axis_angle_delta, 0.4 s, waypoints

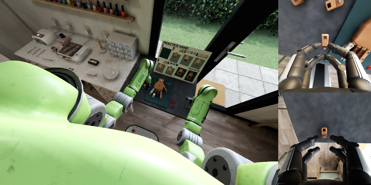R 479 -297 49, 1 -14 -99, 100 5 0, 27, tips 18 -21 146, 18 22 146, -18 22 146, -18 -22 146. L 498 135 57, -13 -5 -99, 32 -95 1, 12, tips 18 14 145, 18 -14 146, -18 -6 146, -18 4 146. Base. Camera 92 24 798, 41 17 -90, 38 -93 0

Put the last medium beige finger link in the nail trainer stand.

right position: 0.0 0.0 -0.1; rotation: 0.64 0.17 0.75 0.5; gripper: 2.7; index: 0.0 0.0 0.0; middle: 0.0 0.0 0.0; ring: 0.0 0.0 0.0
left position: -4.4 -9.0 1.1; rotation: 0.00 0.04 -1.00 11.9; gripper: 0.0; thumb: 0.0 -2.0 -1.0; index: 0.0 2.9 -1.6; middle: 0.0 3.0 -1.9; ring: 0.0 -3.0 -2.0
base: 0.1 0.0 0.0
